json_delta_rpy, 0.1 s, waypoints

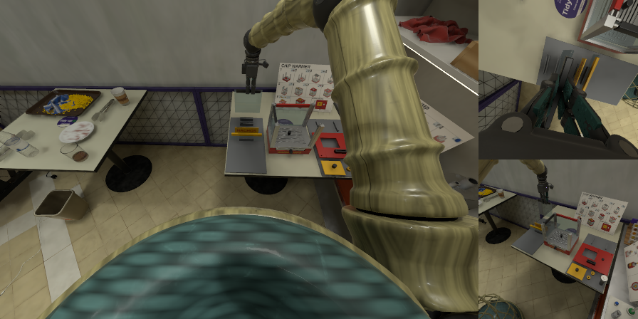R 956 -51 272, 1 0 -100, -100 3 -1, 11. Base. Camera 124 0 768, 58 1 -81, 1 -100 0

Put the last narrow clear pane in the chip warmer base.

{"arm": {"position": {"x": 0.0, "y": 0.0, "z": 75.8}, "rotation": {"roll": 0.0, "pitch": 0.1, "yaw": 0.5}, "grip": 0.00}, "base": {"forward": -0.5, "left": 0.0, "turn_left": -0.1}}
